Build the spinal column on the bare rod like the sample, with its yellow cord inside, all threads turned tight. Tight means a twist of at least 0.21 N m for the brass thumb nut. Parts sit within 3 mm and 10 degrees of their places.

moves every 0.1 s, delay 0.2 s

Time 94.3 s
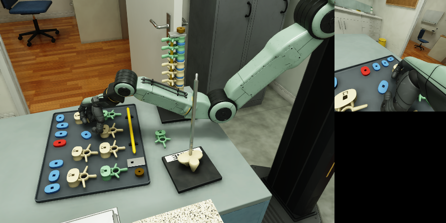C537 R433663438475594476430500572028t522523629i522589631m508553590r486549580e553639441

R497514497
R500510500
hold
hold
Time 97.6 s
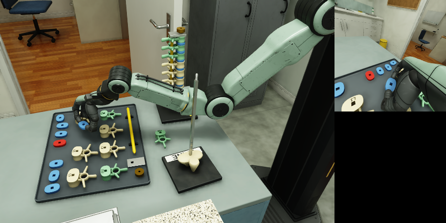C537 R430657435476594476430500571023t523527629i522585630m508554578r486551569e550633439

R500475500e499479500
R500476500e499479500
R501480500e500480500
R501480500e500480500
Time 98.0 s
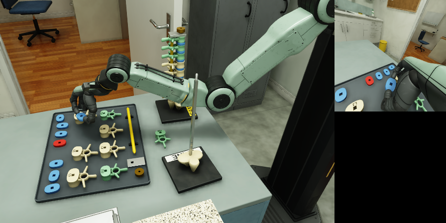C537 R430645435475594476430500571023t523527629i522585630m508554578r486551569e549622439

R500481500e500480500
R500481500e500480500
R500480500e500480500
R500480500e500480500
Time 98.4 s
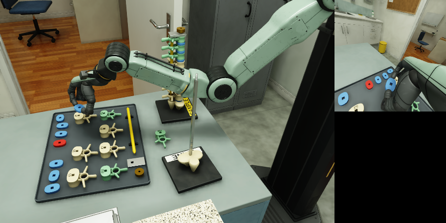C537 R430638435476594476430500571023t523527629i522585630m508554578r486551569e549615439

R500480500e500480500
R500481500e500480500
R500479500e500480500
R500480500e500480500
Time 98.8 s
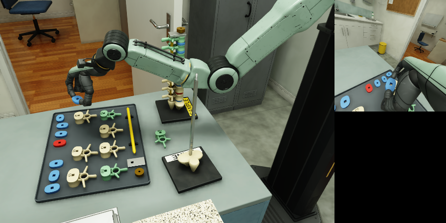C537 R430629435476594476430500571023t523527629i522585630m508554578r486551569e549606439

R500481500e500480500
R500480500e500480500
R500480500e500481500
R500482500e501482500
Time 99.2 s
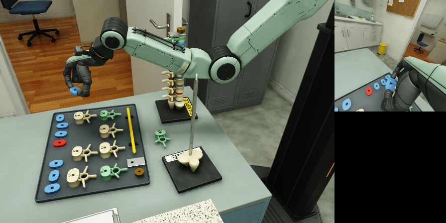C537 R430620435476594476430500571023t523527629i522585630m508554578r486551569e549597439

R501482500e501481500
R501480500e500480500
R500480500e500480500
R500480500e500480500
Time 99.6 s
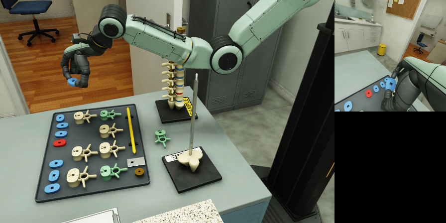C537 R430611435476594476430500571023t523527629i522585630m508554578r486551569e549588439

R500479500e500480500
R500480500e500480500
R500481500e500480500
R500480500e500480500
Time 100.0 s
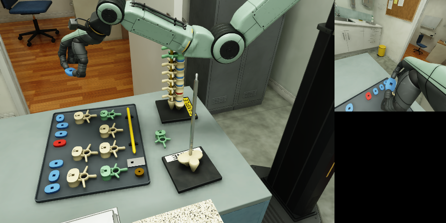C537 R430602435476594476430500571023t523527629i522585630m508554578r486551569e549579439

R500480500e500480500
R500483500e501481500
R500489500e502484500
R500493500e501490500
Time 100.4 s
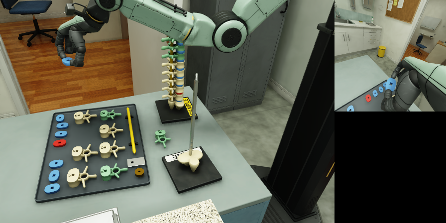C537 R430593435476594476430500571023t523527629i522585630m508554578r486551569e549570439

hold
hold
R509497496500496500500
R520496493500491500500
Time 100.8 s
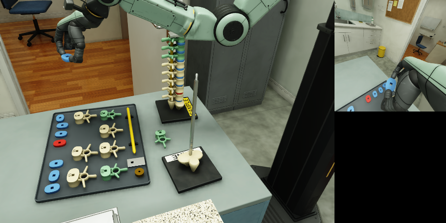C537 R430591435476594476430500571023t523527629i522585630m508554578r486551569e550566439

R532495490500488500500
R541494487499485500500t499503499
R545493485499483500500
R546494484500483499500
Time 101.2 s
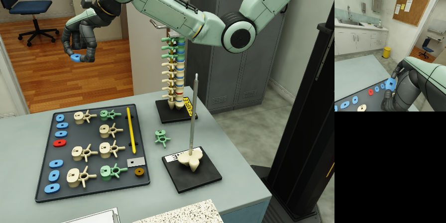C537 R444589430480594472418499557023t523527629i522585630m508554578r486551569e560574441

R546494483500484499500
R546494483499484499500
R547494484499483499500
R547493484500483499500
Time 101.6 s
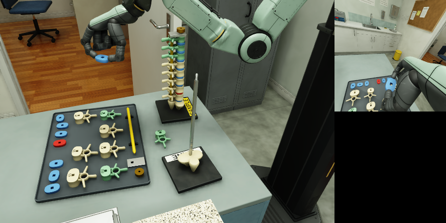C537 R462586424486594469408499539022t522528629i522585630m508554578r486551569e570580442

R547493483500483499500
R547494483499483499500
R546494483499482499500
R546494483500482499500
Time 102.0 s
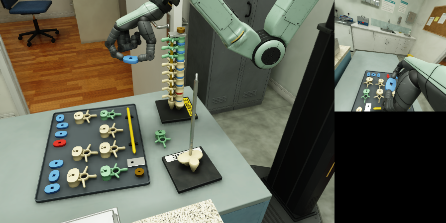C537 R486583416495594466401499511022t522528629i522585630m508554578r486551569e585587443

R547494484500482498500
R546494484499482498500
R544494484499482499500
R540494485500484499500
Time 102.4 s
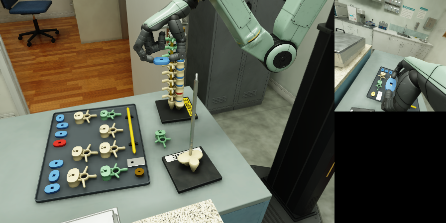C537 R505581409503594467401499487022t522528629i522585630m508554578r486551569e592589444

R531496488500488499500
R521498492499491498500
R510499496
R502499499500499499500
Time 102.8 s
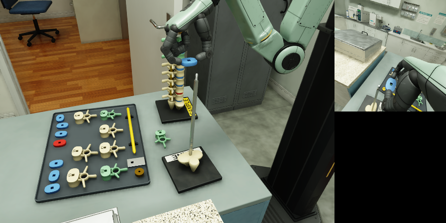C537 R522579403511594468406499466022t522528629i522585630m508554578r486551569e599591444

hold
hold
R503502493
R505503486
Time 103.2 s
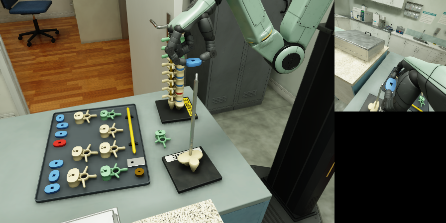C537 R523579403512594468406500465022t522528629i522585630m508554578r486551569e598591444

R505503485
R504504488
R502506494
R501507499
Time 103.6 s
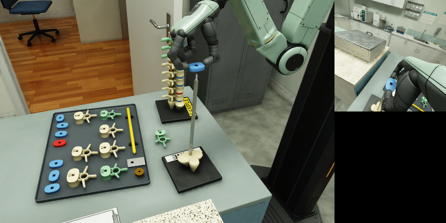C537 R524580398512594468406500465022t522528629i522585630m508554578r486551569e600591443

R500508500
R500509500
R500512500
R500515500
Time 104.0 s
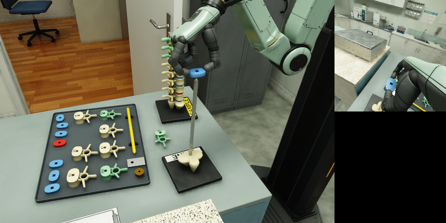C537 R525583397512594468406500465022t522528629i522585630m508554578r486551569e603592444

R500517500
R501519500
R500518500
R500515500
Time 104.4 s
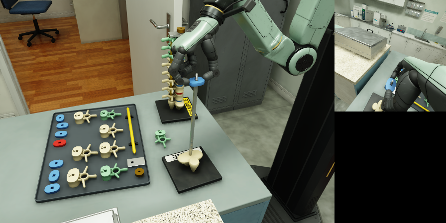C537 R525590397512594468406500465022t522528629i522585630m508554578r486551569e608592445

R500509500
hold
hold
hold
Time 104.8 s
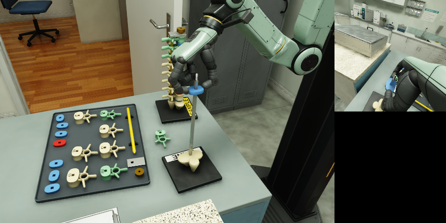C537 R525596397512594468406500465022t522528629i522585630m508554578r486551569e613593446

R500501500
R500505500e501505500
R500510500e500511500
R500515500e500517500
R500519500e501520500
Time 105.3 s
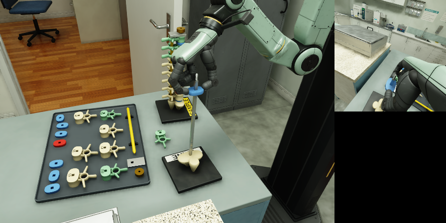C537 R525597397512594468406500465022t522528629i522585630m508554578r486551569e613594446

R500524500e503521501
R500525500e504520501
R500522500e502519500
R500519500e501519500
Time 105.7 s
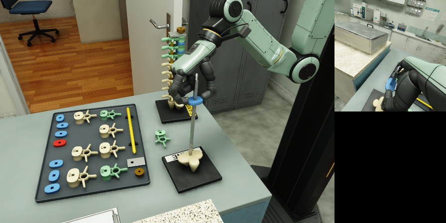C537 R525607397512594468406500465022t522528629i522585630m508554578r486551569e614604446

R500518500e500519500
R500517500e499519500
R500518500e500519500
R500518500e500519500
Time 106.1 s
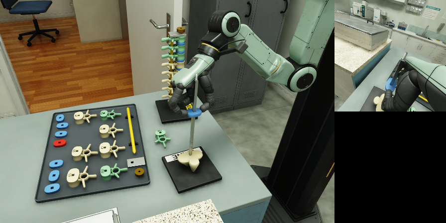C537 R525616397512594468406500465022t522528629i522585630m508554578r486551569e614612446

R500518500e500519500
R500519500e500519500
R500518500e500519500
R500519500e500519500
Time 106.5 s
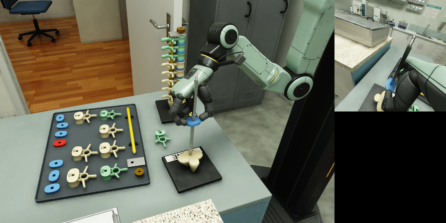C537 R525624397512594468406500465022t522528629i522585630m508554578r486551569e614621446

R500519500e500519500
R500519500e500520500
R500518500e500520500
R500519500e500520500
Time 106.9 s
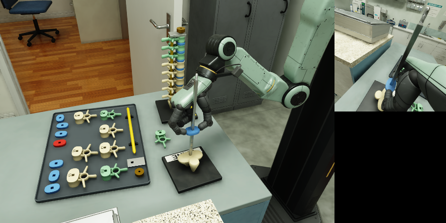C537 R525632397512594468406500465022t522528629i522585630m508554578r486551569e614627446

R500520500e500520500
R500519500e499520500
R500515500e497520499
R500509500e496516499
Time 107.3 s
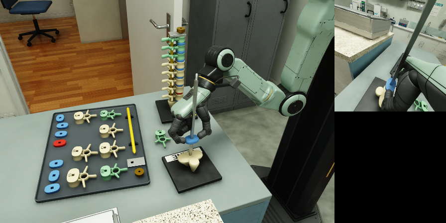C537 R525642397512594468406500465022t522528629i522585630m508554578r486551569e614639446

R500504500e498508500
hold
hold
R500509500
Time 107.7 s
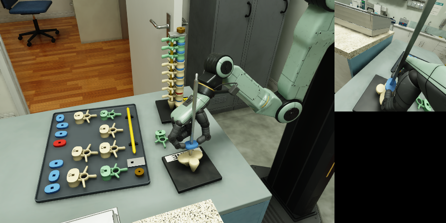C537 R525645397512594468406500465022t522528629i522585630m508554578r486551569e613643446

R500517500
R500519500
R500516500
R500512500
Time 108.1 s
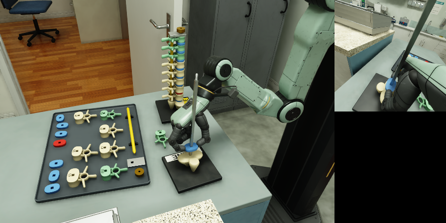C537 R525649397512594468406500465022t522528629i522585630m508554578r486551569e615643446

R500509500
hold
hold
R500500500500501500500
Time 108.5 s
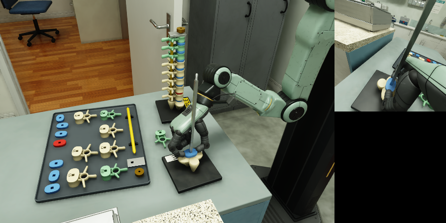C537 R525655397512594468406500465022t522528629i522585630m508554578r486551569e619643447

hold
hold
Rt501502499i501497499
Rt500501500i500499500
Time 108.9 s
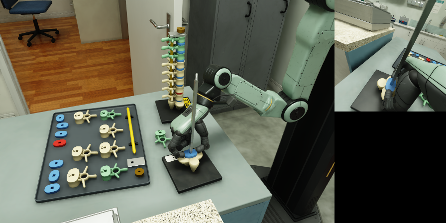C537 R525655397512594468406500466022t522528629i522585630m508554578r486551569e619643447

Rt500499500i500501500
hold
Rt500499500i500501500
Rt500499500i500501500
Rt499496500i499503500
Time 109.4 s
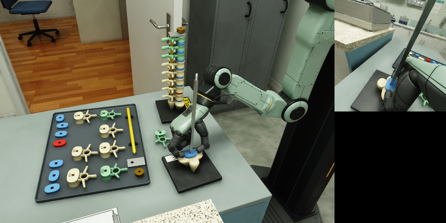C537 R525655397512594468406500465024t522526629i522586630m508554578r486551569e619643447

Rt499495500i499503500
Rt500497500m500499503r500499503
Ri500501500m500499507r500499506
R500498501m500500507r500499507
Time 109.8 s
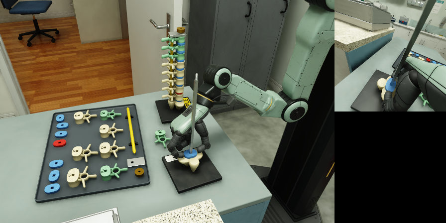C537 R525655397512594468406500465030t521522629i522589630m508554578r486551569e619643447

R499489505m500500507r500499506
R497480509m500500505r500499505
R495481513m500499504
R494486515
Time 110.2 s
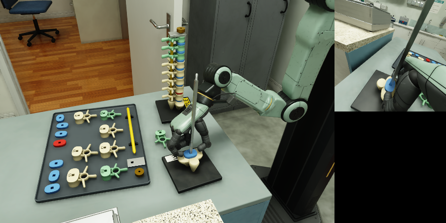C537 R525653398512594468406500465030t522522629i522590631m508553585r486549576e618643447

R496493509r500500501
hold
R500500500
hold
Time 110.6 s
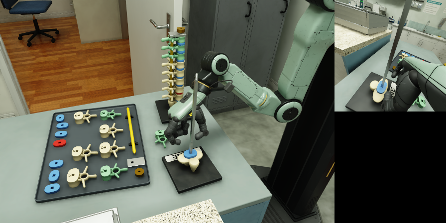C537 R522646403512594468406500466029t522522629i522590631m508552589r486548579e613643446

hold
Rt500499504i499504506
Rt501490515i498515516
Rt500477519i498527518
Rt498469514i499529511
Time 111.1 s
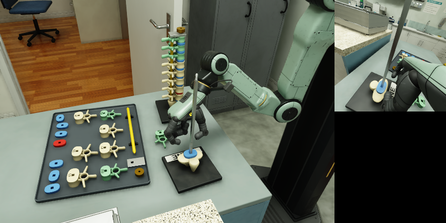C537 R522646403512594468406500465031t522521631i521592634m508552589r486549580e613643446

Rt498476505
Rt498488500i500508499
Rt499495499
hold
